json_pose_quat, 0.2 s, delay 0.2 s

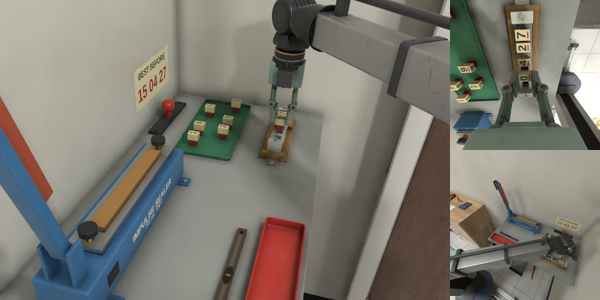R 663 534 916, 0 0 -100, 1 -100 0, 23. Base. Camera -166 467 1345, 82 19 -54, 26 -97 4
{"arm": {"position": [0.663, 0.534, 0.916], "rotation": [0.000, 1.000, 0.003, -0.001], "gripper": 0.023}, "base": [0.000, 0.000, 0.000]}

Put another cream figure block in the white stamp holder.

{"arm": {"position": [0.663, 0.534, 0.912], "gripper": 0.019}}
